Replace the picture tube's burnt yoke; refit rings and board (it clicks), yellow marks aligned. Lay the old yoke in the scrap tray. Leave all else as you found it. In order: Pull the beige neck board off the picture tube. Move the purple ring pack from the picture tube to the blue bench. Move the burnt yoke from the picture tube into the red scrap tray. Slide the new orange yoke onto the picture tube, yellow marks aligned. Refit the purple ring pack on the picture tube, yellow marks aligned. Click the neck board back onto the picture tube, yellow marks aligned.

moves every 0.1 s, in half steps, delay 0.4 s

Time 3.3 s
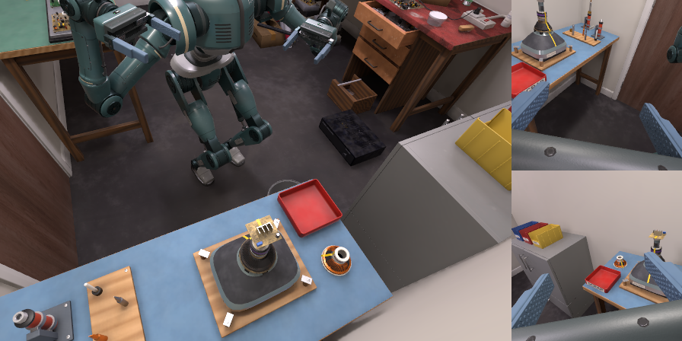C553 R451585393590518460461494408110e386649420 L539620454441532425422505563110e580659544

hold
B501499499
B505495498
B509490496
B514486493
B518482491
B522478489
B526473487
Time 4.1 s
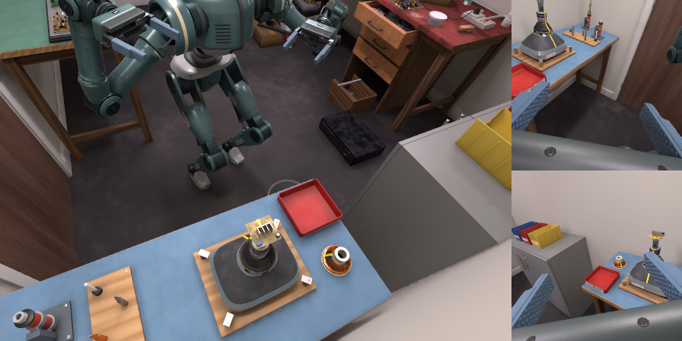C553 R450585392590517460460494408110e386649419 L538620452441531426423505563110e580659543

B529470486
B531468485
B533466484
B535464483
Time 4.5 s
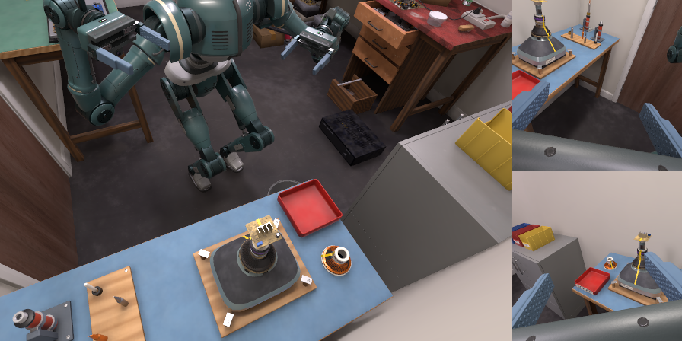C553 R446585380589518457457494410110e383649410 L536620438439532427425505565110e580659529

B536463482
B536462481
B536462482
B536463483
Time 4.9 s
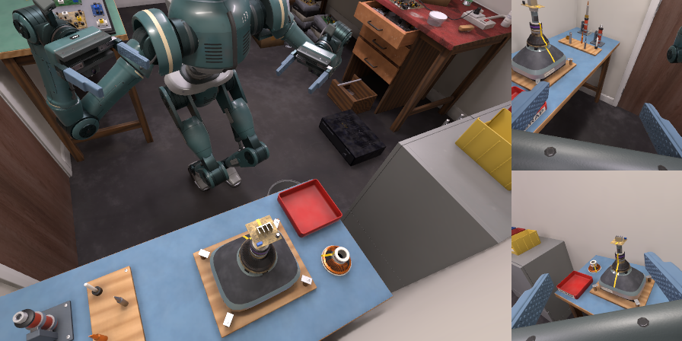C553 R437585361586518453453494412110e376649395 L530620414436532430428505569110e579659504

B534465483
B532467484
B529469485
B527472487
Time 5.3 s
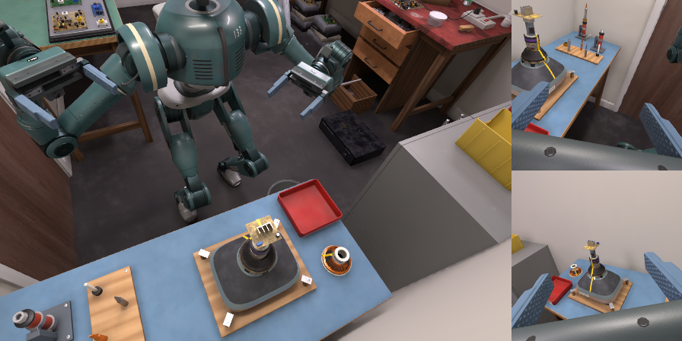C553 R426585340584518448448494415110e367649377 L522620388432532434432505573110e576659475

B524476488
B520480490
B516484492
B511488495
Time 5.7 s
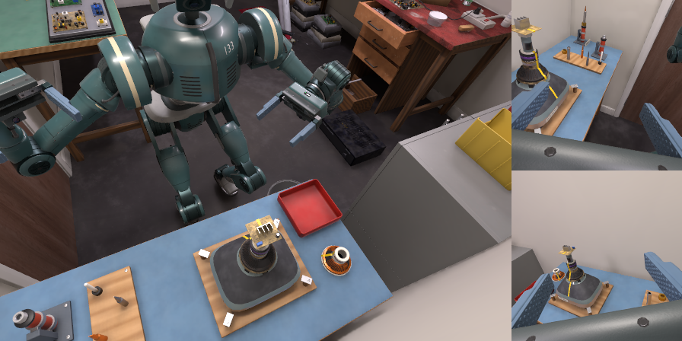C553 R416586322581518444444494417110e359649362 L514620366429532437435505576110e572659449

B507493497
hold
hold
hold
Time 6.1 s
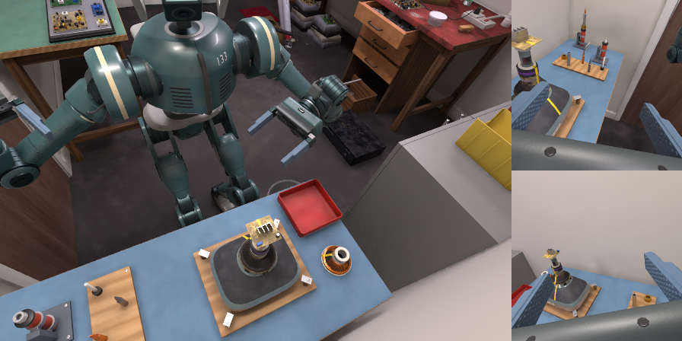C553 R410586312580518442442494419110e353649352 L509620352427532440438505578110e569659433

hold
hold
R521514499500500500460 L514496493511484499460
R542530496500500500460 L533492485522468495460
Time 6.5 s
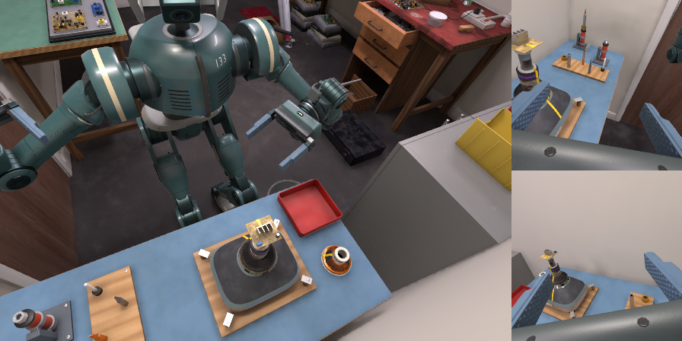C553 R409585311579518442442494419110e352649350 L508620351427532440438505578110e568659430

R564544493500500500460 L555486477531454493461
R581552491500500500460 L573482471539442493500
R589554491500500500468 L584476468541436492500
R591552492 L589476465544434490500
R593548492502500500500 L589476467543434492500e501410440
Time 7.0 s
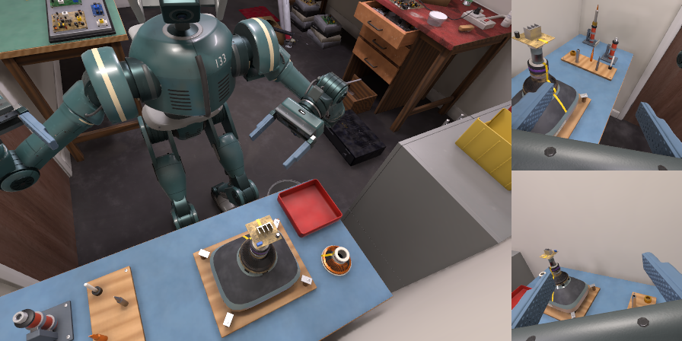C553 R414589310579518442442494419101e353651351 L511620349435538434429500571095e571655430

R593542492 L584476468541436492500e497404448
R586534493503502503500 L570480474537444493500e500398469
R580528493505502505500e483426463 L559484480533450494500e496398483
R572522493505504503500e494424459 L545486485528458495500e491410485
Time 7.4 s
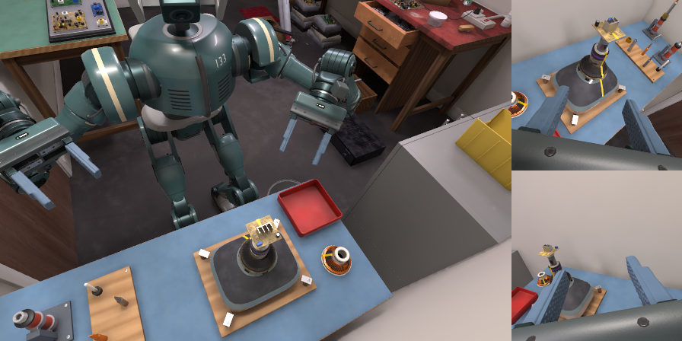C553 R432600308579518442442494419065e355656353 L529615342470563428405490530065e576635422

R562520491507506504500e530464448 L530490489520470495500e486436488
R558516492507504506500e565502438 L518496494513480497500e490462489
R560514492509504506500 L514498495511484499500e490470491
R572512491516508510500 L507498498507490498500
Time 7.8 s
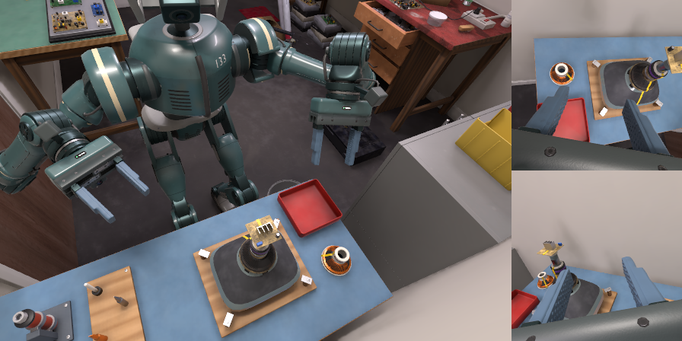C553 R452608307578521441441495419060e353646347 L545611336503583444401493485065e576614414

R587512491521512516500
R599510492528516521500
R599506492536520528500 L500500500
R596500495545524534500e657406459
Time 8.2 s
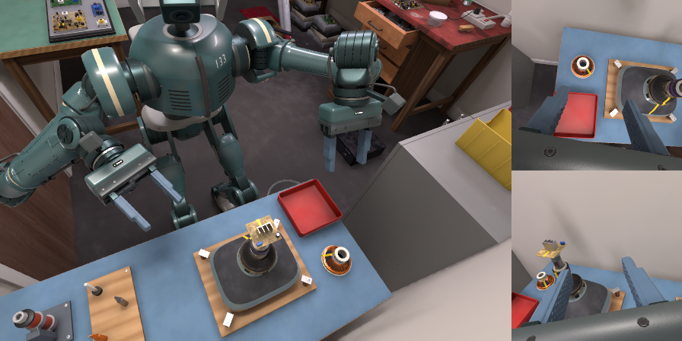C553 R465612305575528440438497421060e365643334 L550609334515589457406499466065e573603412

R592498496550528537500e633372478
R575494496548530537500e606364498 Le501498502
R559492496545528534500e591378515
R548490498542524531500e576398527
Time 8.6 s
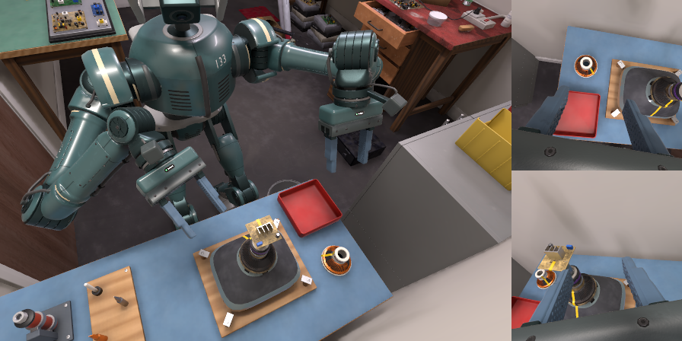C553 R485615303562551440430502429060e399637319 L550609334517589458407500464065e573602411

R537492499535518523500e564420531
R525494500525514515500e547448526
R511496499513506507500
R502500499
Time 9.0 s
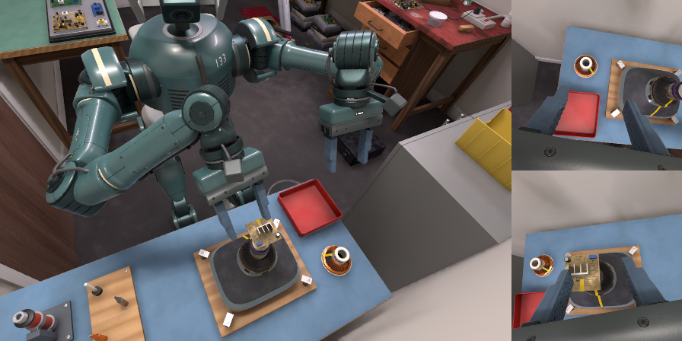C553 R502614302531584454415502447060e424610318 L550609334516589458407500465065e573602412

hold
hold
R501520504500500498487e493504494
R502540509e482506491
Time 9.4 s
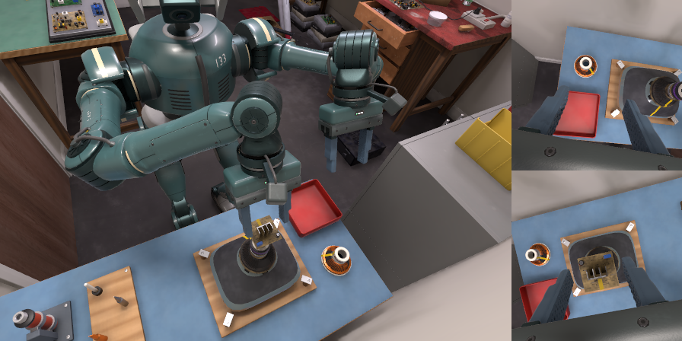C553 R508612301514594469410499457060e435597323 L550609335516589458407500465065e573602412

R502546507500498500500e484504492
R501536502e485500494
R500518500e490498498
hold
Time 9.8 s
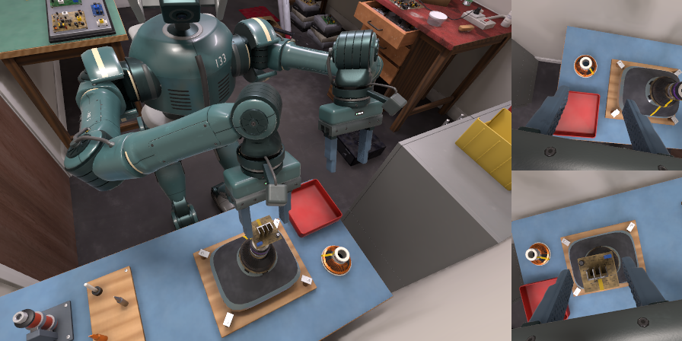C553 R508614302515594469410500457058e434598322 L550609335516589458407500465065e573602412

hold
hold
R500502502502500500460
R500506502502502500460e500492500
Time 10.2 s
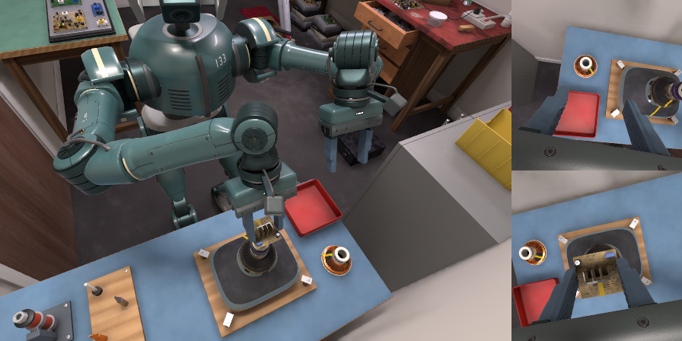C553 R509621303515594469410500456047e431598321 L550609334516589458407500464065e573602412

R500504500500502500460e496490501
R500500500498500500464
hold
R500498500
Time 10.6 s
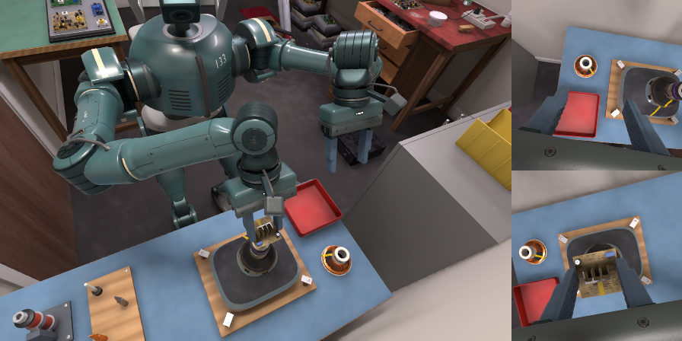C553 R508622303515594470410500456041e431598321 L550609334516589458407500465065e573602412

R500488502
R500476502e499478506
R500464502
R496456501 L496500501
R480472499e483478502 L483514485502504500500e495492495
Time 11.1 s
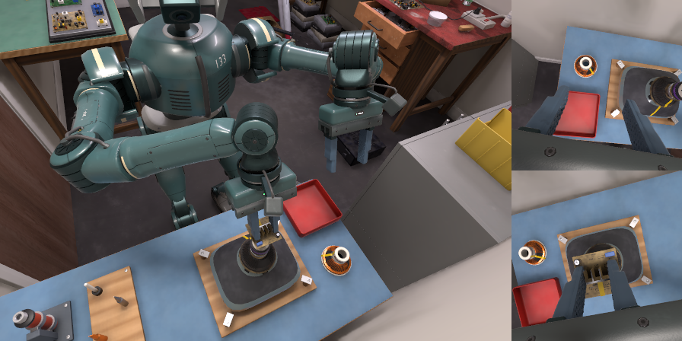C553 R508622303515594470410500457027e430597321 L550609334516589458407500464065e573602412

R455478497e458476496 L462524472504510501500e490480489
R427480494e426474490 L436526461504514501500e478478474
R407486493e406480489 L417526452503516503500e466488454
R397492493502500500500e402496490 L410524449503516503500
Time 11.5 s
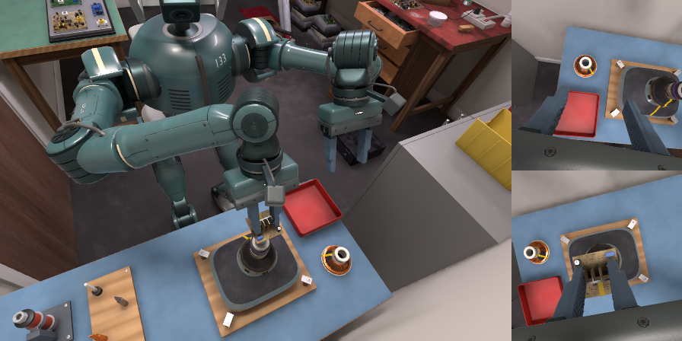C553 R508615303515594469410500457027e430593323 L550610334516589458406500465065e573602412

R396496495e403506494 L408522448504518501500
R398496495e400496506 L410524449504518501500
R396498495e400498512 L414532448506516501500
R399500493 L426546449506516501500
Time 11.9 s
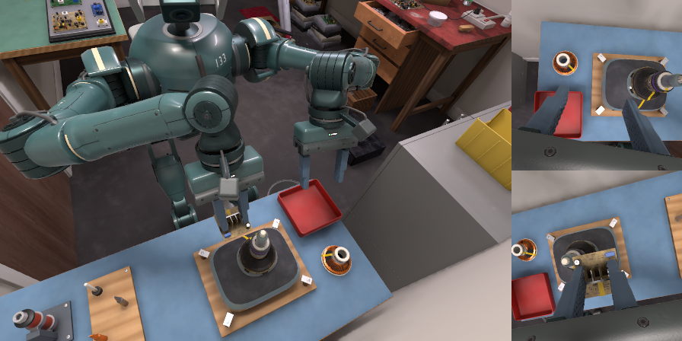C553 R491611302515594469410500457027e416588321 L535616325510591459403500475065e568598405

R405500493 L439564448504516501500
R425498496 L461576451504516501500
R447500497 L479578460502514500500
R473500499 L493564471502508500500
